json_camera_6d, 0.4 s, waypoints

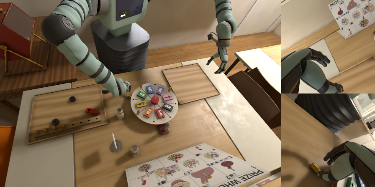R -83 -4 791, 6 57 82, 25 -80 55, 27, tips 12 20 105, 18 59 106, 3 59 106. L 402 -144 743, -33 62 71, -40 -78 49, 57, tips 13 -4 104, 18 -74 105, 4 -74 105. Base. Camera 706, 7 -55 -83
{"right": {"position": [-0.083, -0.004, 0.791], "rotation": [-0.967, -0.172, 0.187, 0.248, -0.800, 0.546], "gripper": 0.027, "thumb": [0.012, 0.020, 0.105], "index": [0.018, 0.059, 0.106], "middle": [0.003, 0.059, 0.106]}, "left": {"position": [0.402, -0.144, 0.743], "rotation": [-0.854, 0.125, -0.504, -0.401, -0.775, 0.488], "gripper": 0.057, "thumb": [0.013, -0.004, 0.104], "index": [0.018, -0.074, 0.105], "middle": [0.004, -0.074, 0.105]}, "base": [0.000, 0.000, 0.000]}

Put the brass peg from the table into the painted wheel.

{"right": {"position": [-0.085, 0.013, 0.816], "rotation": [-0.967, -0.172, 0.187, 0.248, -0.800, 0.546], "gripper": 0.027, "thumb": [0.012, 0.019, 0.105], "index": [0.018, 0.059, 0.106], "middle": [0.003, 0.059, 0.106]}, "left": {"position": [0.402, -0.144, 0.743], "rotation": [-0.851, 0.131, -0.508, -0.409, -0.773, 0.485], "gripper": 0.057, "thumb": [0.013, -0.004, 0.104], "index": [0.018, -0.074, 0.105], "middle": [0.004, -0.074, 0.105]}, "base": [0.000, -0.001, 0.001]}
